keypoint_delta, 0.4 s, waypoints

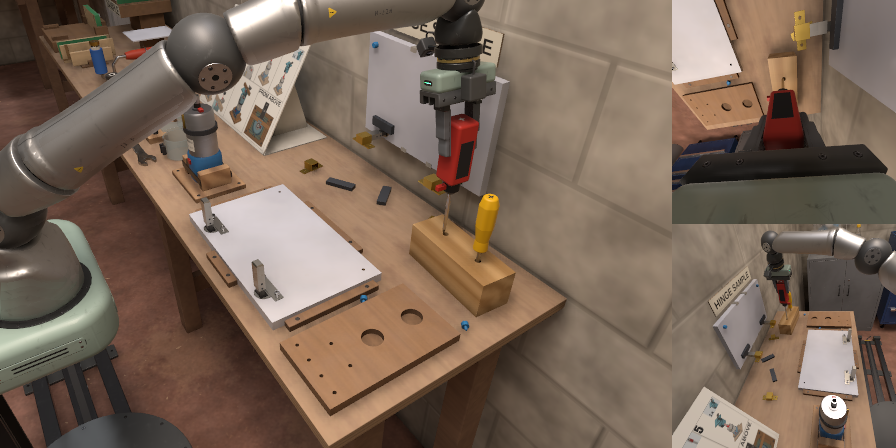R 200 376 743, 11 98 -18, 87 -1 49, 42. Camera 624, 1 58 81, 100 -1 0

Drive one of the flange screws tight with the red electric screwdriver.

R433479496509500506492500496
